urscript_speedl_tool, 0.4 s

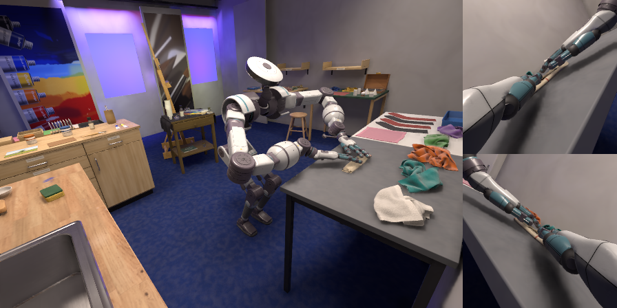R 558 642 1083, 41 90 -13, 85 -43 -30, 35, tips 72 128 92, 38 178 119, 6 190 126. L 699 645 1196, 8 90 -43, -17 44 88, 35, tips 73 -128 91, 38 -177 119, 6 -189 126. Base. Camera 1407, -3 41 91, 100 8 0

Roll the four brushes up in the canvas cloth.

speedl(in_tool([0.004, -0.022, 0.029, 0.00, 0.00, 0.00]), a=5) # right
rq_move(178) # right
set_thumb([0.000, 0.000, 0.000]) # right
set_index([0.000, 0.000, 0.000]) # right
set_middle([0.000, 0.000, 0.000]) # right
speedl(in_tool([0.005, 0.021, 0.030, 0.00, 0.00, 0.00]), a=5) # left
rq_move(181) # left
set_thumb([0.000, 0.000, 0.000]) # left
set_index([0.000, 0.000, 0.000]) # left
set_middle([0.000, 0.000, 0.000]) # left
set_base([0.000, 0.000, 0.000])
